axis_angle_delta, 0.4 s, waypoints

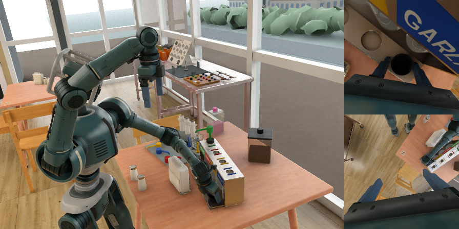R 406 -94 1466, 0 0 -100, 0 100 0, 110. L 543 186 848, 21 30 -93, 82 -58 0, 61. Base. Camera 788 -996 1804, -31 87 -38, 95 30 -8

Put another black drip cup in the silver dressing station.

left position: 0.0 0.0 0.4; rotation: 0.67 -0.74 -0.03 0.4
base: 0.0 0.0 0.0
